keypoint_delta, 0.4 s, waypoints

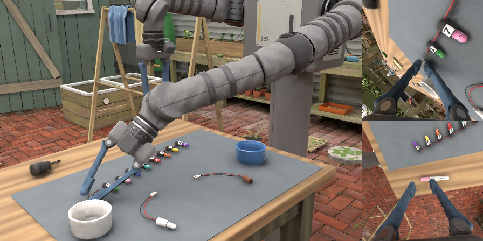R -83 280 1108, 0 100 0, -76 0 -65, 40. L -202 389 713, -64 69 -33, 76 57 -30, 9. Camera 413, -1 31 95, 100 2 0

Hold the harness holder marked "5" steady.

R500500500500500500500500500 L510486505516512494484488507
